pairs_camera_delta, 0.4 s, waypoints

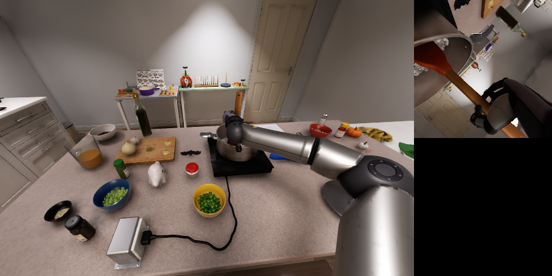R 135 -92 620, 65 -29 70, -75 -38 54, 7, tips 15 25 91, 15 52 91, 5 38 53, -8 37 47. Base. Head -6 35. Camera 1464, 0 -81 -58

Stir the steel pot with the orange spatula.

position x=-20 y=-16 z=+23 rotation rx=-0.2 ry=-0.3 rz=+0.2 grip=-7 thumb thumb_x=+2 thumb_y=+23 thumb_z=-14 index index_x=+5 index_y=-22 index_z=-16 middle middle_x=+0 middle_y=+0 middle_z=+0 ring ring_x=+0 ring_y=+0 ring_z=+0 | base forward=+0 left=+0 turn_left=+0.0
